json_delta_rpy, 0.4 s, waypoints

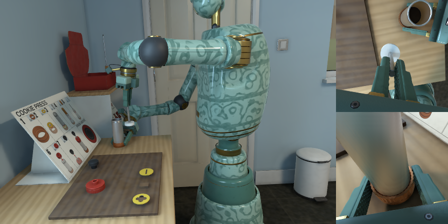R 533 -9 17, 35 82 -46, 92 -40 -1, 58. L 471 71 221, 14 -9 -99, -45 -89 1, 9. Base. Camera 373 1099 431, -7 -97 -25, -99 9 -5

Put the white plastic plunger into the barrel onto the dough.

{"right": {"position": {"x": -0.1, "y": 0.3, "z": -0.3}, "rotation": {"roll": 0.0, "pitch": 0.2, "yaw": 0.2}, "grip": 0.44}, "left": {"position": {"x": 56.7, "y": -69.2, "z": 24.7}, "rotation": {"roll": -0.4, "pitch": -0.8, "yaw": -15.3}, "grip": 0.07}, "base": {"forward": 0.1, "left": -0.5, "turn_left": 0.0}}
